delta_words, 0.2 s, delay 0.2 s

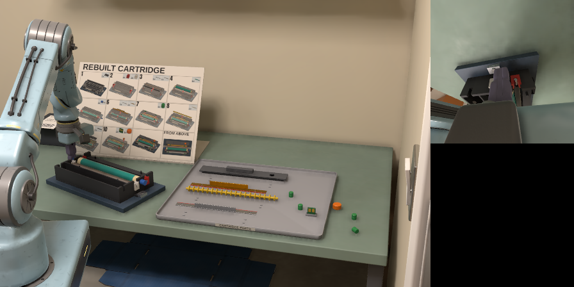R -435 700 1649, 0 100 -1, 60 0 80, 0. Base. Camera 1529, -1 37 93, 100 2 0

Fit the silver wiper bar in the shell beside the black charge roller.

R right 2 up 39 cw 3 open 13 B500500500
